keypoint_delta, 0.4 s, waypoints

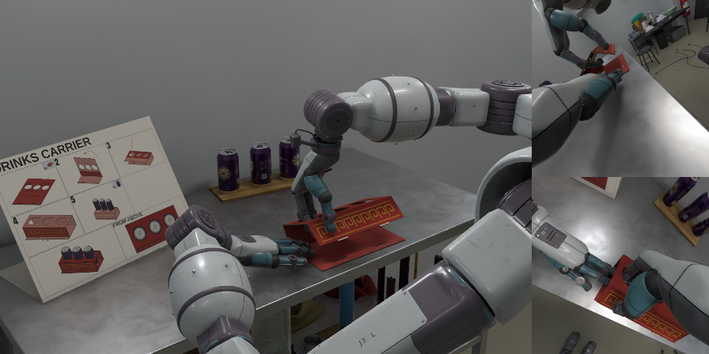R 109 653 1322, 28 86 -42, -48 51 72, 28, tips 22 33 154, 30 82 155, 6 82 154. L -14 776 1267, 19 97 16, -76 25 -60, 36, tips 73 -128 92, 37 -178 119, 6 -192 123. Base. Camera 1530, -1 37 93, 100 2 0

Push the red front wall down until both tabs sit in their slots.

R513489481474533538474511538t500503499i500499500m500500500 L515523513484496479463518462i500511512m502535529 B500500500
